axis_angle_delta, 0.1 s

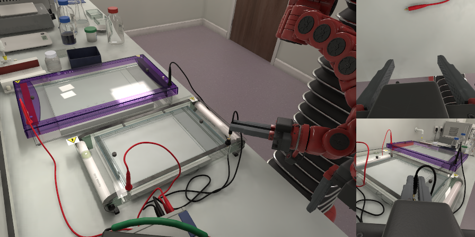R 589 42 139, 59 -80 -13, -81 -59 1, 7. L 621 350 148, 0 0 -100, 0 -100 0, 80. Camera 1010 407 589, -43 -65 -63, -86 52 5

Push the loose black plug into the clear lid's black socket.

right position: -0.1 -0.1 -0.5; rotation: -0.87 0.40 -0.30 0.1; gripper: 0.0
